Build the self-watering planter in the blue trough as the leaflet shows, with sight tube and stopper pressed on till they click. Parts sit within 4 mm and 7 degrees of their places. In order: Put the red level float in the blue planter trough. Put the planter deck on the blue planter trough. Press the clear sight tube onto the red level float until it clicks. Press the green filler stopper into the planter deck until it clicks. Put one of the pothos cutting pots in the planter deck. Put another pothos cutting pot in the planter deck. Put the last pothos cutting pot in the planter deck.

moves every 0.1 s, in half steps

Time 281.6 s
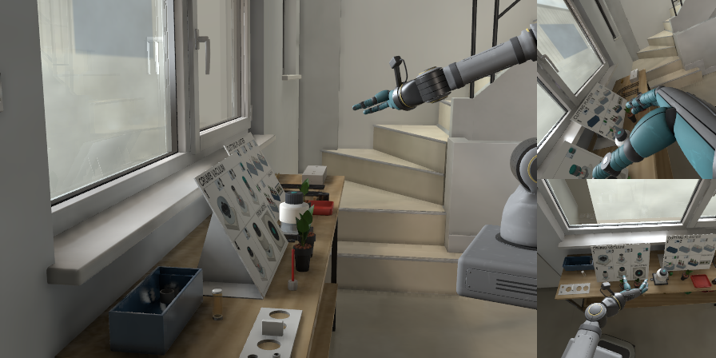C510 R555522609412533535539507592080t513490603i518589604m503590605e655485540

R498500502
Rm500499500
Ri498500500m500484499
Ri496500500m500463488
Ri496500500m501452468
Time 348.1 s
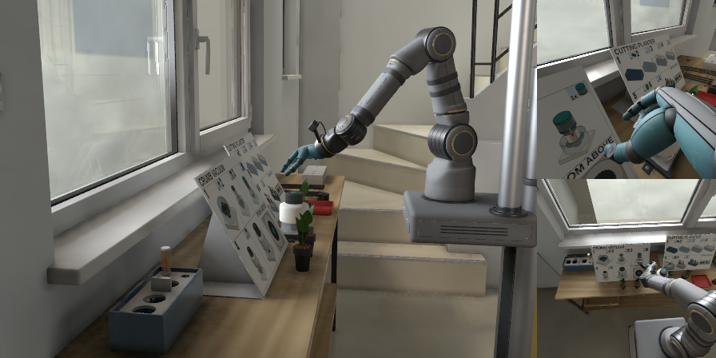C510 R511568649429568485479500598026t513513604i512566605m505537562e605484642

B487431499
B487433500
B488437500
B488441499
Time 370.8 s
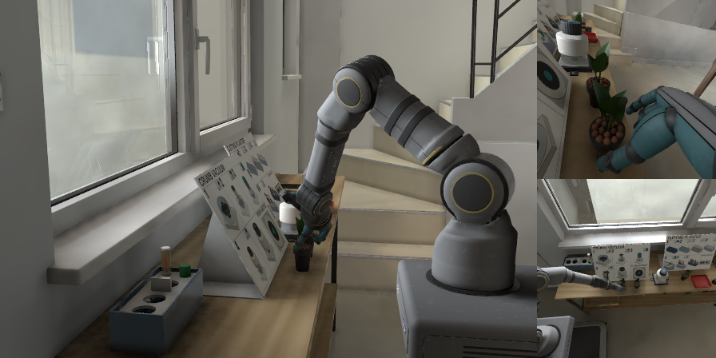C510 R523605597463584540573500569047t513498605i513579606m505537562e540507513

R482516517
R492508509
hold
R500498500500500500500
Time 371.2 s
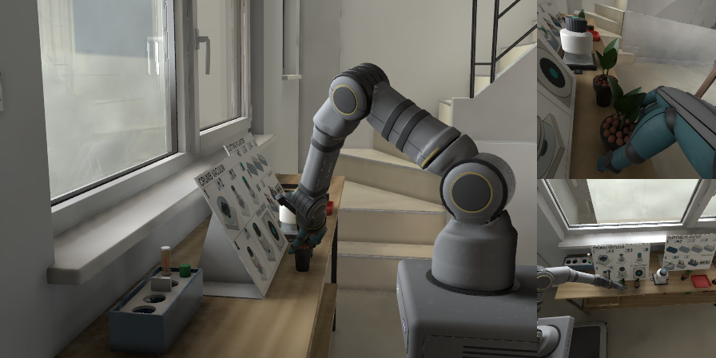C510 R520608600462584540573500569047t513498605i513579606m505537562e539510515

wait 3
R498500500t500504500i500497500
hold
Ri500497500
Rt500503500i500497500
Rt500503500i500497500
Ri500497500
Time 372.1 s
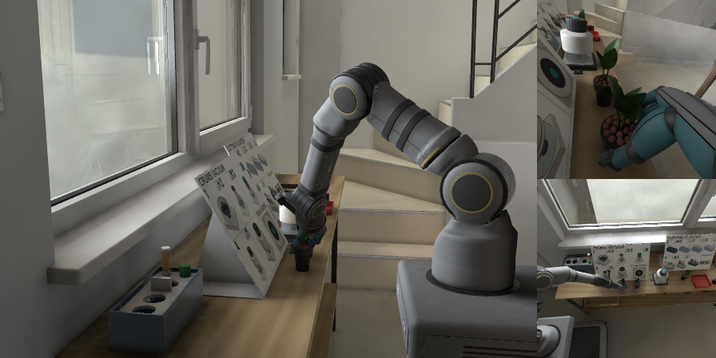C510 R520608600462584539573500569038t513504605i513574606m505537562e539510515

Rt500503500i500497500
Ri500497500
Rt500502500i500497500
Rt500502500i500497500
Rt500503500i500497500
Ri500497500
Rt500503500i500496500
Rt500503500i500496500
Rt500503500i500499500
Rt500502500i500498500
Rt500506499i500494499m500500498
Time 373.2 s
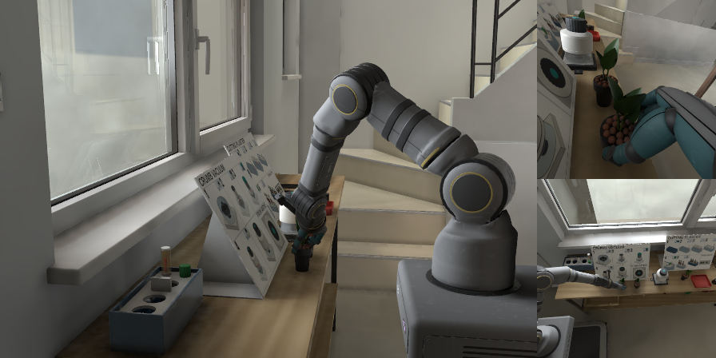C510 R520608600462584539573500569030t513509605i513568606m505537562e539510515

Rt501509499i501490498m501500497
R500480500t500508499
R498444498t500511499i501489499m500500497
R496404491500496500500m500500497
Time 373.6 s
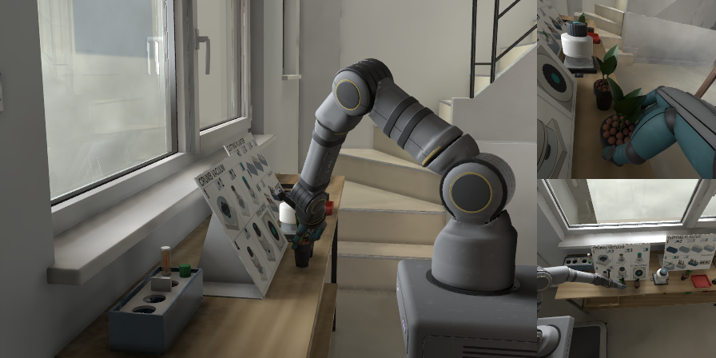C510 R520605600462584540573500569029t513510604i513566605m506537559e541508515

R490372480500494500500i501490499
R478366457500488500500t501511499m500500497
R465376430500484500500
R450406402498482500500
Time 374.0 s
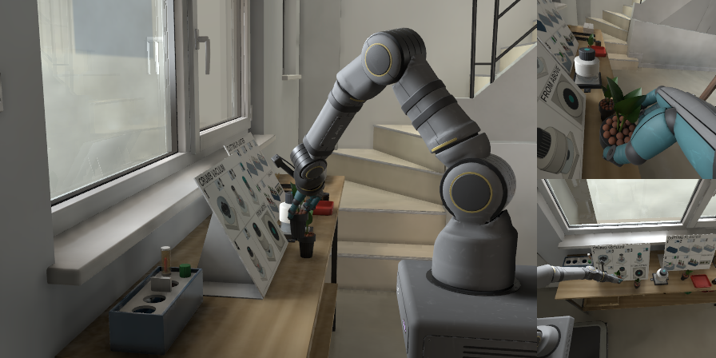C510 R516582592459583537568500574028t512510604i513566605m505537556e552494507

R439442379498480500500m500500498
R429474365498480500500
R427492357500480498500
R425498356500480498500m500501498
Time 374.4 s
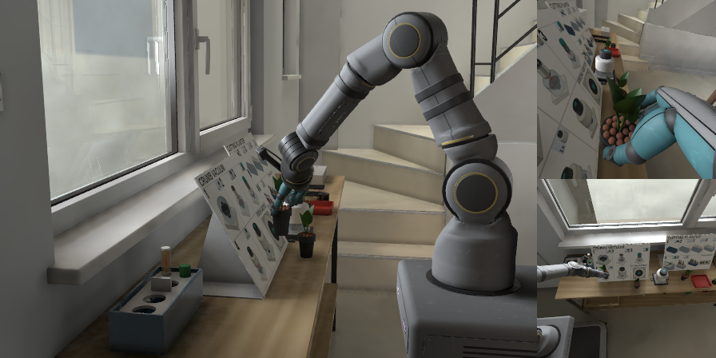C510 R506577573456584533560501580028t512510604i513566605m505537554e559488498

R425500354500480500500
R425500356500480500500
R427502357500480500500
R427502357498480500500
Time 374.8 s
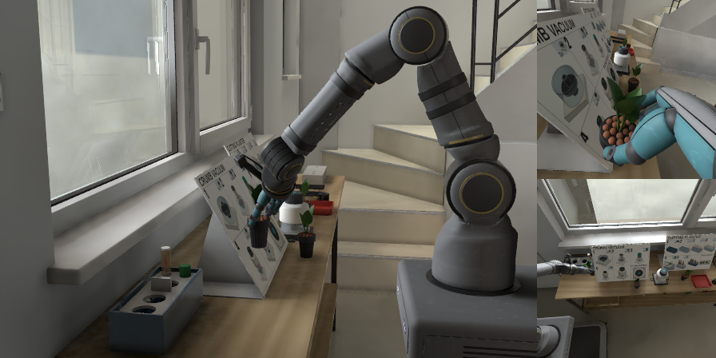C510 R492577546453584528550500587029t512510604i513566605m505538552e559487492

R427502357498478500500
R427500357498478500500
R427500357500480500500
R427500357500480500500
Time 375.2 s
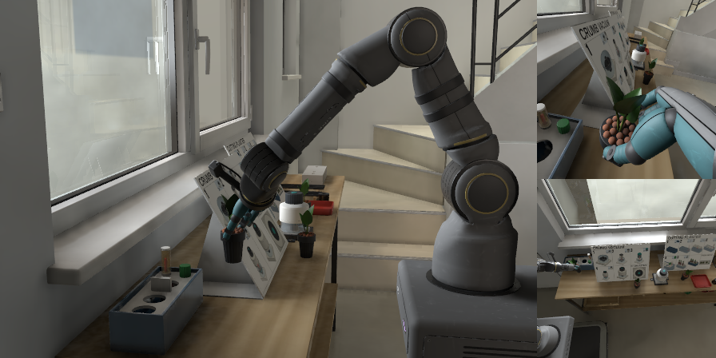C510 R482577526450584522541500591029t512510604i513566605m505538552e556488487

R427500357500480500500
R427500357498480500500t502511499i500490499
R427500357498480500500
R431500366498480502500
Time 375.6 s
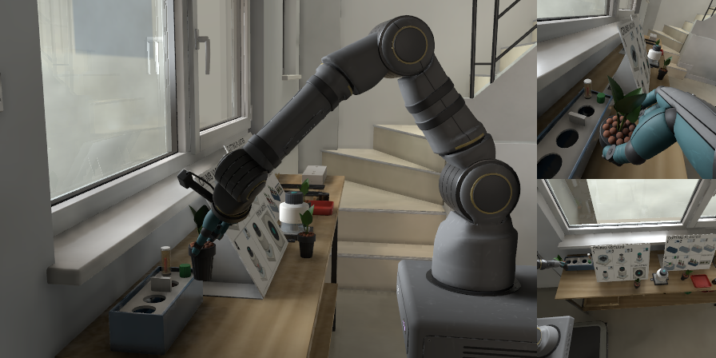C510 R468577499448584516529500596029t513510604i512566606m505538552e549492482

R439500379500482502500
R455500411500486502500
R474498448
hold
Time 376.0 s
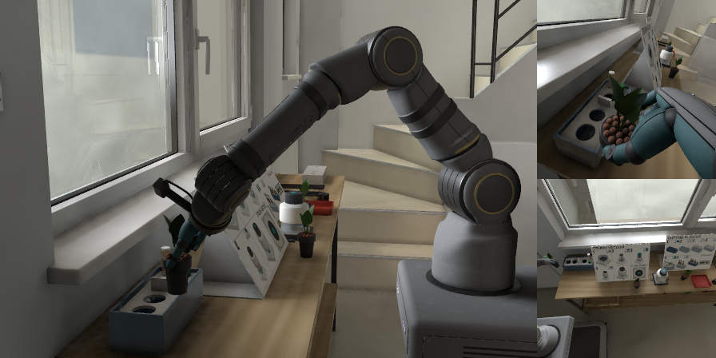C510 R461577485447584512522500598029t513510604i512566606m505538552e543496478

hold
hold
hold
hold
B500504495
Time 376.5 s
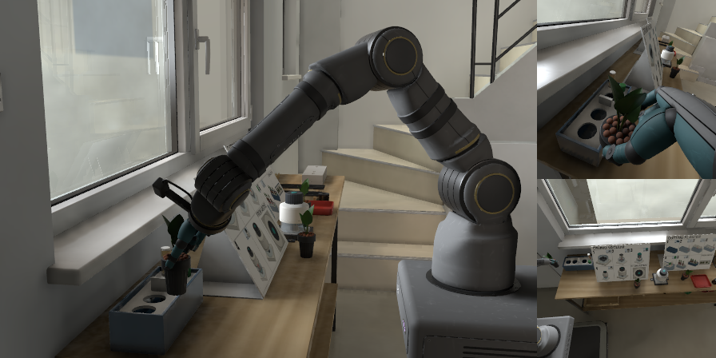C510 R461577484446584512522500598029t513510604i512566606m505538552e543496477

B500510488
B500518478
B500526469
B501533460
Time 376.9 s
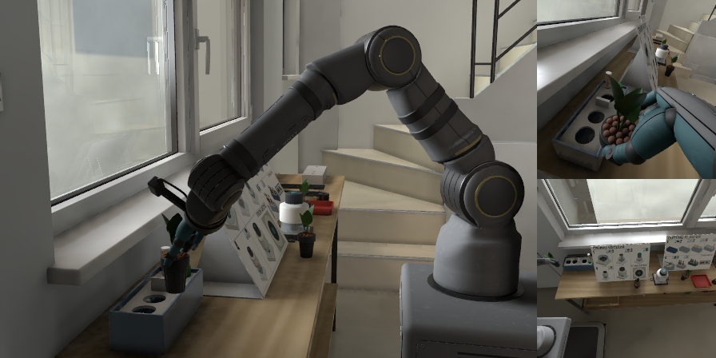C510 R460577486447584515529501596029t513510604i512566606m505538552e542496474

Rt499510499 B501539452
B502545445
B502551438
B503556431
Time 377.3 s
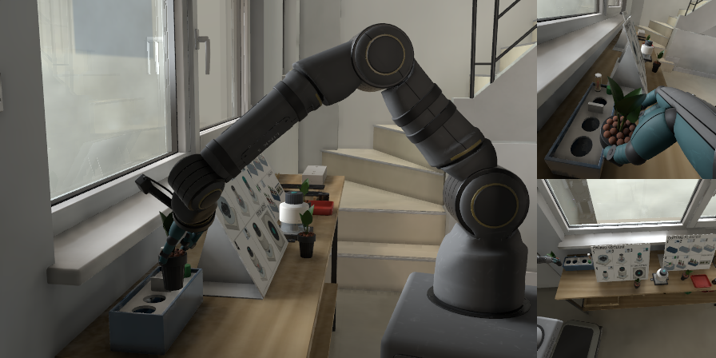C510 R458577490451584524544501590029t512510604i512566606m505538552e537496465

B503560426
B504564422
B504567419
B504569416
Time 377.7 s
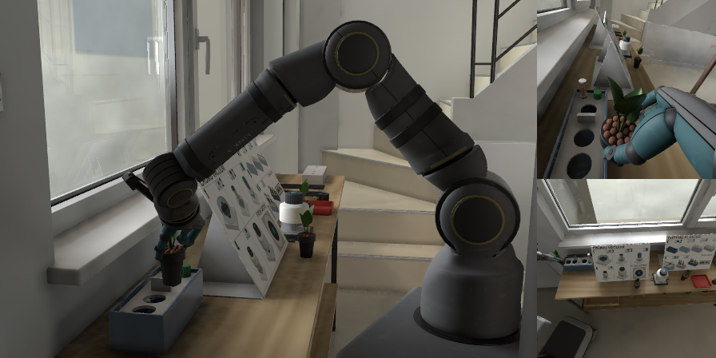C510 R457577495457584535563500577029t512510604i512566606m505538552e528496454

B504569415
B505569414
B505569415
B504568417
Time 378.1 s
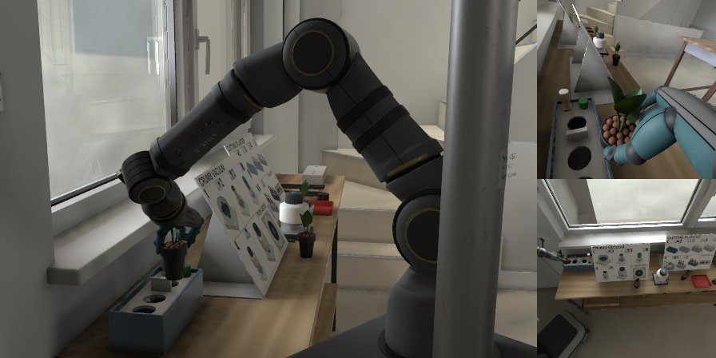C510 R457577501466584543579500562029t512510604i512566606m505538552e516496444

B504565421
B503562424
B503558429
B503553435
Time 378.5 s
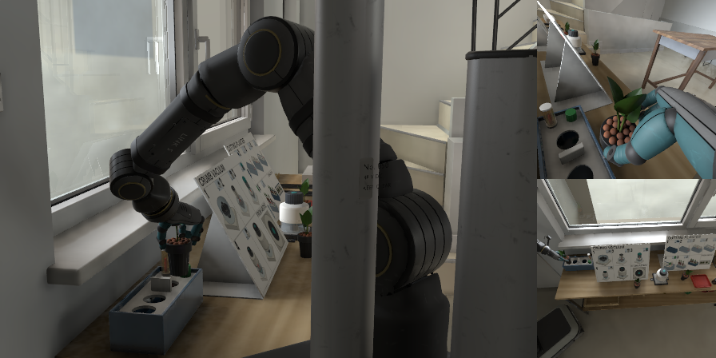C510 R458577507477584550591500541029t512510604i512566606m505538552e503496438

B502548442
B501542448
B501535456
B501528465
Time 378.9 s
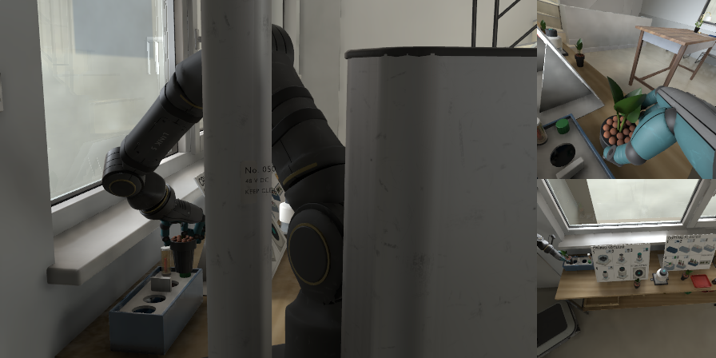C510 R460577511485584553596500527029t512510604i512566606m505538552e494496435

B500521474
B500514483
hold
hold
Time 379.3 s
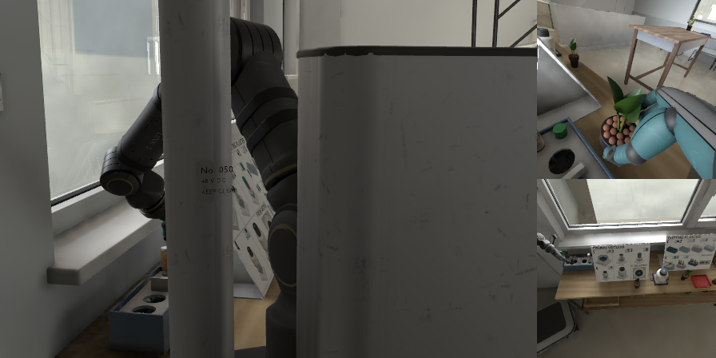C510 R460577512487584553597500523029t512510604i512566606m505538552e490496435

hold
hold
hold
R481506531t502510499
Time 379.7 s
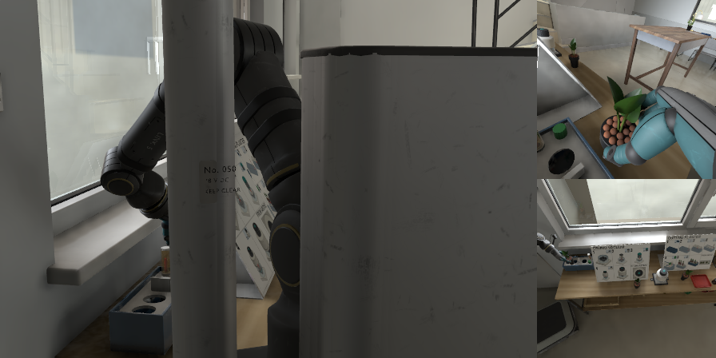C510 R460577512487584553597500523029t512510604i512566606m505538552e490496435

R461512561500502500500
R442528589
R436540597
R448550578
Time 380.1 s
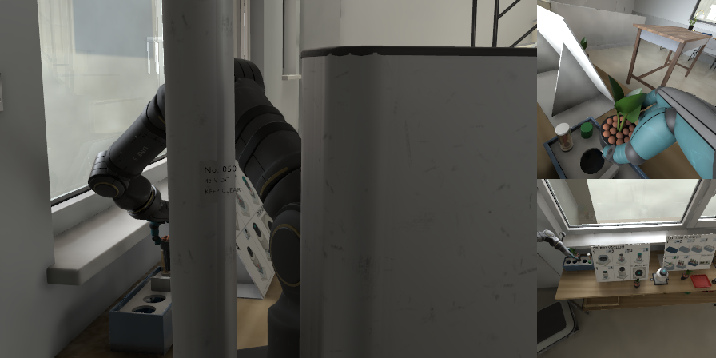C510 R451582526488584553598500522029t513510604i512566606m505538552e484507443

R466552554501500498500
R481538528
hold
R499506504
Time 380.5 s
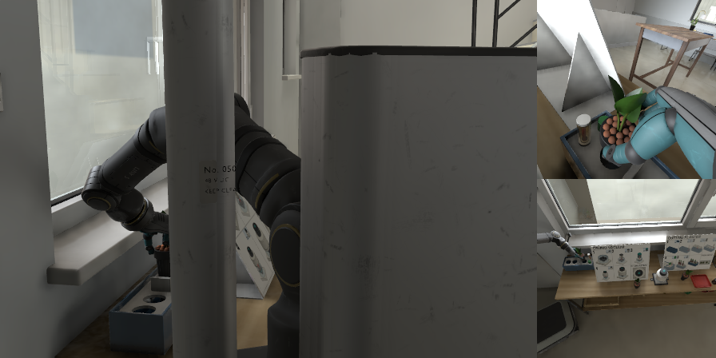C510 R448588531489584553598499522029t513510604i512566606m505538552e479518448

R502500501t499510499
hold
hold
R503508500
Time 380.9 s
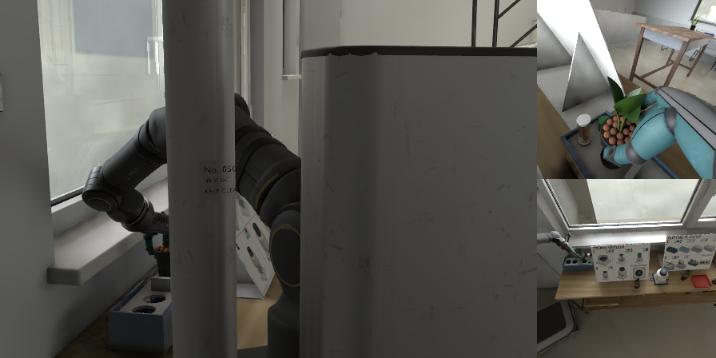C510 R448588531489584553598499522029t512510604i512566606m505538552e479518448

R503520500
R503536500
R502548501
R502554501
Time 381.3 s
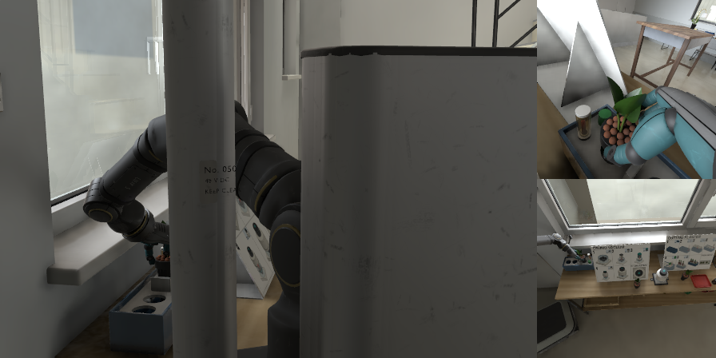C510 R448594531488584553598499522029t512510604i512566606m505538552e479520449

R502554501
R503546500
R503536500
R503522500
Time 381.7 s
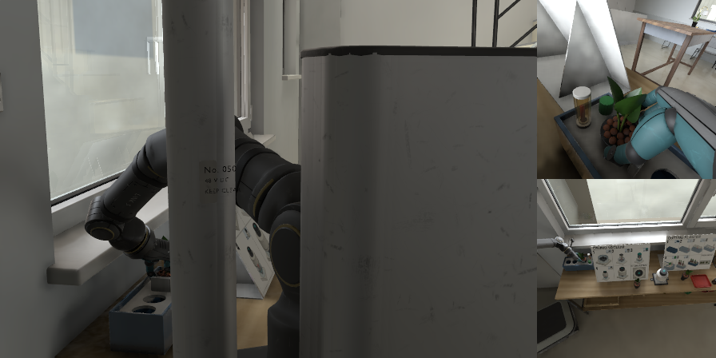C510 R448601531489584553598499522029t512510604i512566606m505538552e477525450

hold
hold
hold
R500498500
hold
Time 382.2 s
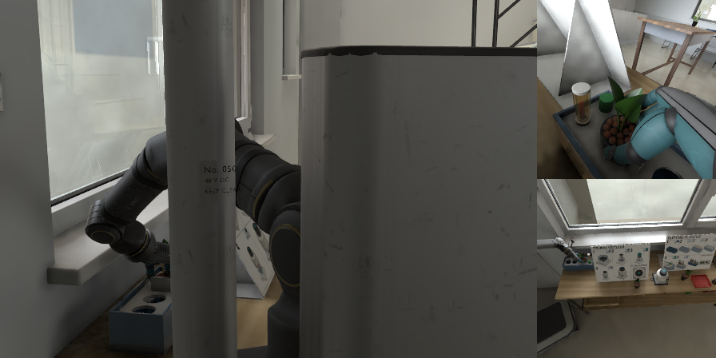C510 R448602531488584554598499522029t512510604i512566606m505538552e477525451

hold
Rt501505500i501495500
Rt500499500i500499500
Ri500501500
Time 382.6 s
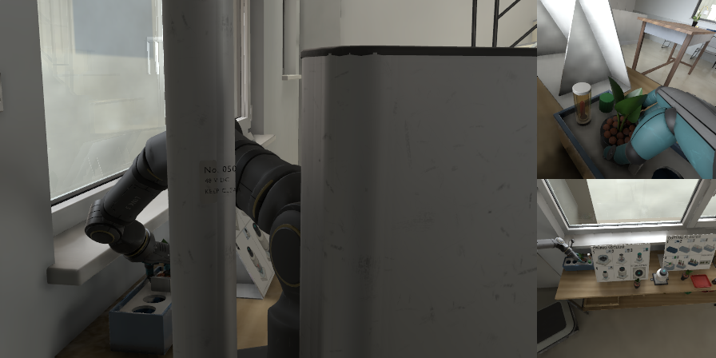C510 R448602531488584553598499522030t512510604i512567606m505538552e477525451

Rt500498500i500502500
Rt500498500i500502500
Rt500497500i500503500
Rt500495500i500506500m500499504
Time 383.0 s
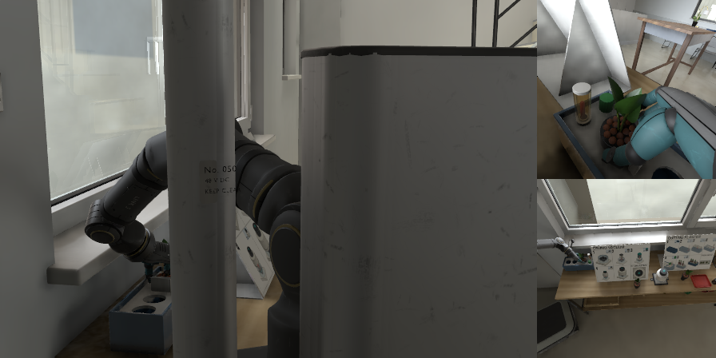C510 R448602531488584553598499522034t512507604i512570606m505538552e477525451

Rt500497500m500500505
Rt501498500m500500505
Rm500500505
R504484491m500500504
